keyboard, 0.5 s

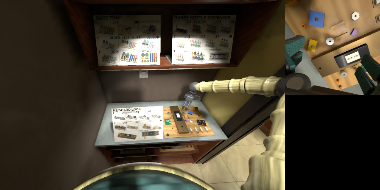R 442 710 653, -2 100 -3, -62 -3 -78, 112. Base. Camera 844, 0 65 76, 100 0 0

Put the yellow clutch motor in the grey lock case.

> d17 f2 w6 i1 e1 l1
